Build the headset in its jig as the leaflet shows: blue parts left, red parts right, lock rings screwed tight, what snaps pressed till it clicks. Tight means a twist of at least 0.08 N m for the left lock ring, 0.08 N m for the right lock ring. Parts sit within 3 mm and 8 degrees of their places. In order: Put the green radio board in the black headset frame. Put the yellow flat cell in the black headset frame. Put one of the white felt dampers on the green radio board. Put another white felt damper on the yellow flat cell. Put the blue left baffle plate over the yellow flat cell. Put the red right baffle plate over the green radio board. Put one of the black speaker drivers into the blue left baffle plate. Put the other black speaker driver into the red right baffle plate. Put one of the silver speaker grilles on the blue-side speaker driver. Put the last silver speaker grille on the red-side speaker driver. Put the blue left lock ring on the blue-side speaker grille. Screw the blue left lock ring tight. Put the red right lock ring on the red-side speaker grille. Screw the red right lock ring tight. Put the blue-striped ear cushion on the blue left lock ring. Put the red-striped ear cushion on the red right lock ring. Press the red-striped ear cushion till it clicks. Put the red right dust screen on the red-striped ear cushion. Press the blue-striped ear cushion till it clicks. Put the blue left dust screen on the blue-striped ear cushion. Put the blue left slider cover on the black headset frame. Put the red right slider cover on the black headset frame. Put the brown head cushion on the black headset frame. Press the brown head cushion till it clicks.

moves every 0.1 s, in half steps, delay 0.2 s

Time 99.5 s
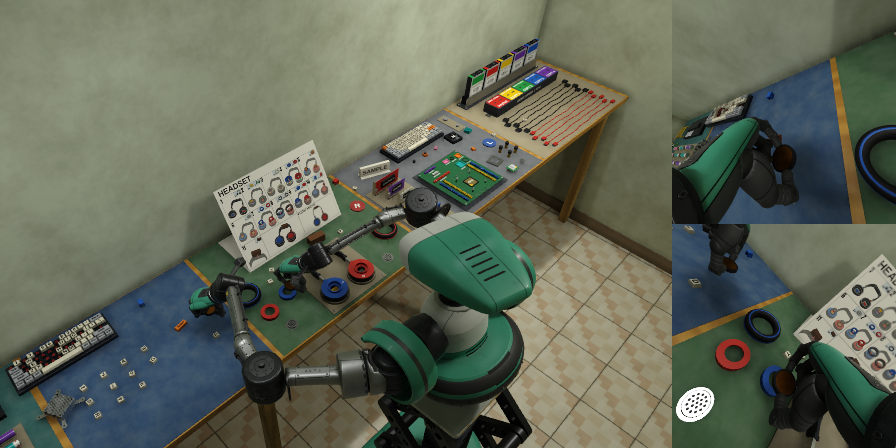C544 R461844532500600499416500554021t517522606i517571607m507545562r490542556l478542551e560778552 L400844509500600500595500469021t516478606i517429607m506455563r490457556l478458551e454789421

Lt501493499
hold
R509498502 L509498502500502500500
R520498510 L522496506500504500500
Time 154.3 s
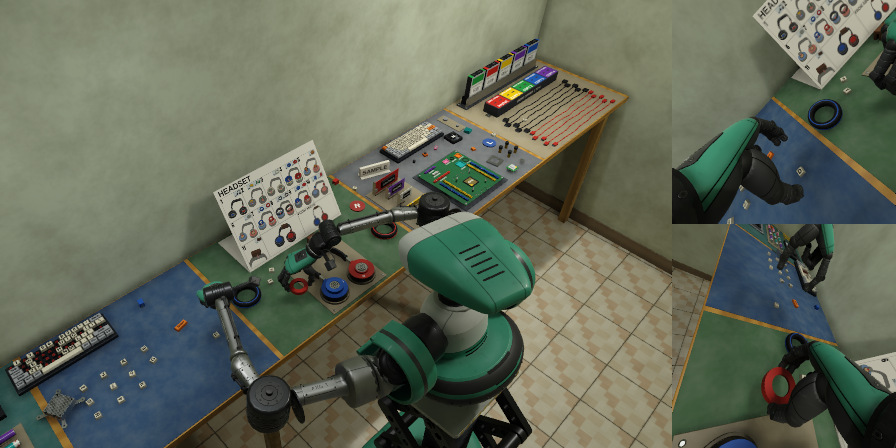C544 R472838533499600500403499474052t515513624i524579625m506579625r490541557l479540552e577791564 L414824497501600500544500410069t515495624i523411625m507411625r490460566l478461559e459777398

R605496558500466498500r500501499
R605496560500466498500
R603496558497466496500
R598494557497468496500e577502508
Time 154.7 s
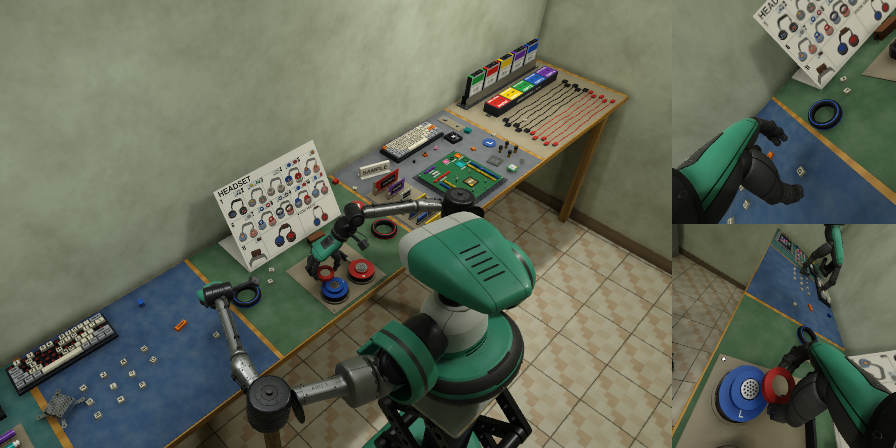C544 R494837545499600501412499452052t515513624i524579625m506579625r490542556l478541551e597793570 L414824497501600500544500410069t515495624i523411625m507411625r490460566l478461559e459777398

R591496552500470498500e568500503
R571496540500476498500e551498501
R548498526500484498500
R523500514
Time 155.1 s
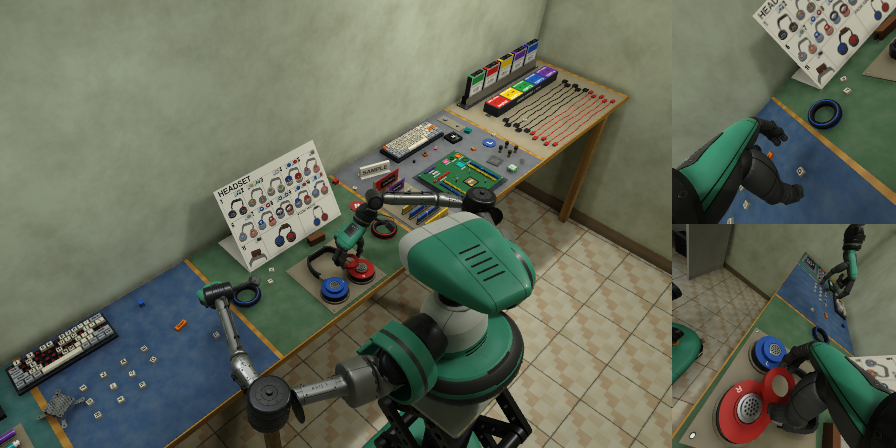C544 R511836555499600500424500435052t515513624i524579625m506579625r490543556l478541551e612793571 L414824497501600500544500410069t515495624i523411625m507411625r490460566l478461559e459777398

hold
hold
hold
R506506497 L503504514t500498500i500503500m500503500
